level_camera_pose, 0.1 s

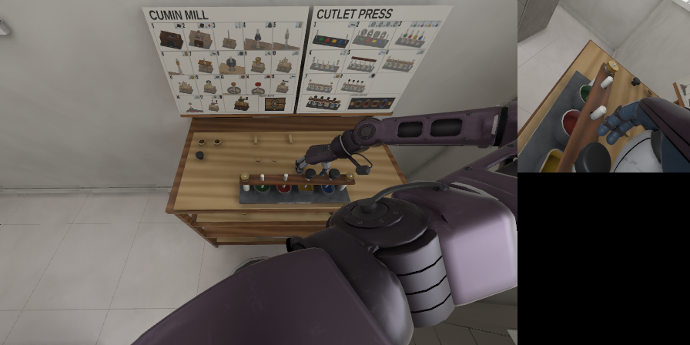R 167 468 302, 0 100 0, -98 0 18, 55, tips 12 5 104, 20 73 105, 5 73 105, -8 34 50, -18 34 45. Base. Head -30 57. Camera 609, 0 84 54, 100 0 0
R542617325500600500402500518055t500500500i500500500m500500500r500500500l500500500 B500500500 E500500

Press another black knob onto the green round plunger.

R542617325500600500402500518056t501500500i500501500m500501500r500500504l500500504
